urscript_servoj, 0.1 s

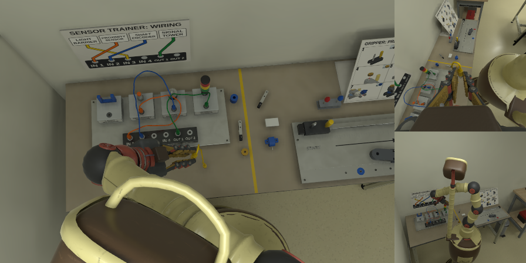R joints -72 -15 22 115 149 -83 -43, 255 227 522, 38 -51 -78, -81 -59 -1, 13. Torso joints 383. Camera 77 146 1485, 25 8 -96, 30 -95 0
servoj([-1.2571, -0.2555, 0.3860, 2.0146, 2.5945, -1.4540, -0.7481])
rq_move(229)
set_torso([0.383])

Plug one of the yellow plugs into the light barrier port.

servoj([-1.3174, -0.1803, 0.4320, 1.9946, 2.6209, -1.3866, -0.6550])
rq_move(255)
